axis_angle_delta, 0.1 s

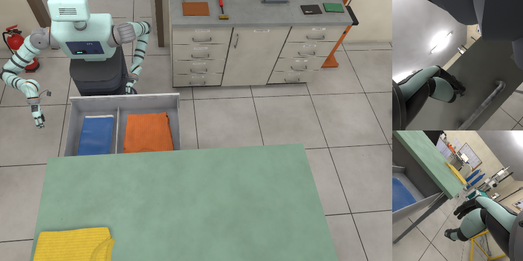R 524 -241 871, 25 3 -97, 96 10 26, 37, tips 13 15 105, 18 64 106, 3 64 106. L 252 203 723, 73 -15 -67, -66 13 -74, 0, tips 11 -38 103, 19 -43 106, 3 -43 105. Base. Camera 1409 453 2289, -48 10 -87, 9 99 6

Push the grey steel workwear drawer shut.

right position: 0.0 0.0 0.0; gripper: 3.6; thumb: 0.0 0.0 0.0; index: 0.0 0.0 0.0
left position: 0.3 0.0 0.0; thumb: 0.1 -0.1 0.0; index: 0.0 0.1 -0.1; middle: 0.0 0.0 0.0
